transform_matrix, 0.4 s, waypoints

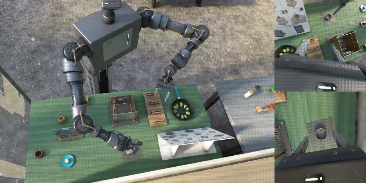R 599 -217 110, 14 31 -94, 91 -42 0, 80. L 483 108 317, 29 -49 -82, -86 -51 0, 70. Base. Camera 737 -495 1460, -30 38 -87, 65 75 11
right matrix: 0.395 0.908 0.142 0.599 0.853 -0.420 0.311 -0.217 0.342 -0.002 -0.940 0.110; gripper: 0.080
left matrix: 0.413 -0.863 0.291 0.483 -0.709 -0.506 -0.492 0.108 0.572 -0.003 -0.820 0.317; gripper: 0.070
base: 0.000 0.000 0.000

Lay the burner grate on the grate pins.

right matrix: 0.419 0.905 0.075 0.595 0.891 -0.426 0.157 -0.218 0.174 0.001 -0.985 0.019
left matrix: 0.413 -0.863 0.291 0.482 -0.709 -0.506 -0.492 0.108 0.572 -0.003 -0.820 0.317
